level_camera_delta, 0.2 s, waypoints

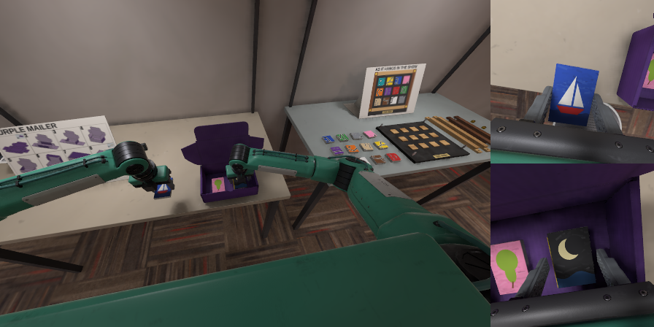R -25 636 436, -3 98 20, 98 -1 18, 71. L -310 533 328, -3 99 17, 99 0 17, 57. Base. Camera 1449, 0 77 64, 100 0 0

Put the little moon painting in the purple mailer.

R500450500500501500500 L510500505500500499491 B500499500
